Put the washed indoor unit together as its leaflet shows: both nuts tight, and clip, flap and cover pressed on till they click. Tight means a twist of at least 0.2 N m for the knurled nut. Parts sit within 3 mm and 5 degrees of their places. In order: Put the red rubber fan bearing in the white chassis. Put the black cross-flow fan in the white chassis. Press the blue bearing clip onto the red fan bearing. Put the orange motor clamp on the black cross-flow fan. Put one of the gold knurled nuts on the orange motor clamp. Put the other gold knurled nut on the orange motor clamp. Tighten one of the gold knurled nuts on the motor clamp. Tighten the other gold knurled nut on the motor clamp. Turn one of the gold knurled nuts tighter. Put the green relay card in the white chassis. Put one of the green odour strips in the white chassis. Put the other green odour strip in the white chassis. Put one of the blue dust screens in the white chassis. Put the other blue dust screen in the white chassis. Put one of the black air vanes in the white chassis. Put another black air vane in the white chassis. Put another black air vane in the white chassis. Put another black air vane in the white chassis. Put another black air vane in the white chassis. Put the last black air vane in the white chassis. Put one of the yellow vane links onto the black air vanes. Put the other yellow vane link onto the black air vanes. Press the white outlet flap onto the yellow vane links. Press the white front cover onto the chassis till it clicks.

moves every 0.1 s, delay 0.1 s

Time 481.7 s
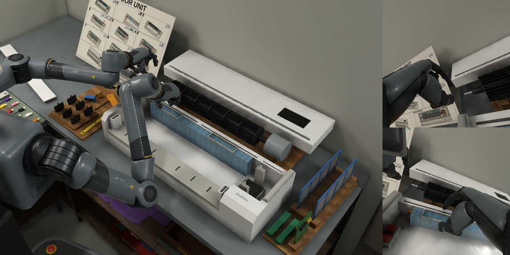C544 R479746536491597524581493558021t516521624i526572625m506544575r487540567e460766447 L462740580531590529459541418021t517479623i526428625m506456575r487460567e344717551

R547498481496502491500 L536519496503501496500e529505479
R546497481496502491500 L520521498
R545497482496501491500 L507515501501500498500
R545497482496501491500e508489482 L501507501
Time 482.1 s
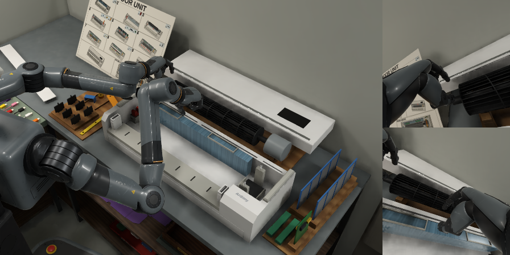C544 R501745528504598518581486557021t517520624i526572625m506543575r487540567e464763440 L476748578535588532460545420021t517479623i526428625m506456575r487460567e357720542

R545497481497502491500e507488483
R546498480497502491500
R546498481496502491500
R546498482496502491500
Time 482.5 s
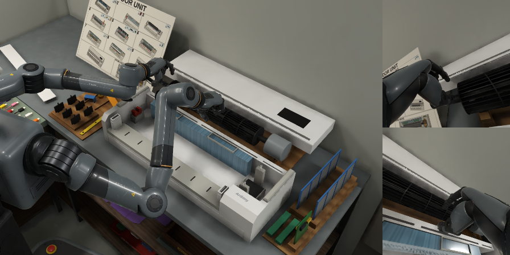C544 R521744519517598512580479556021t517520624i526572625m506543575r487540567e467758433 L476749578536588533460546420021t517479623i526428625m506456575r487460567e358721542

R546498482496502491500
R545498481496502491500
R546498480497501491500
R546498481497501491500
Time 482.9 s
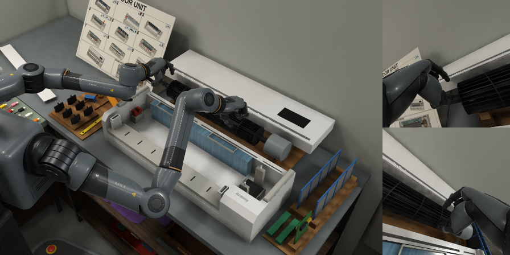C544 R542743510530595505578472556021t517520624i526572625m506543575r487540567e470753429 L476749578536588533460546420021t517479623i526428625m506456575r487460567e358721542

R545498482496502491500
R542500483497502491500
R531509487498501493500
R518516493499501496500
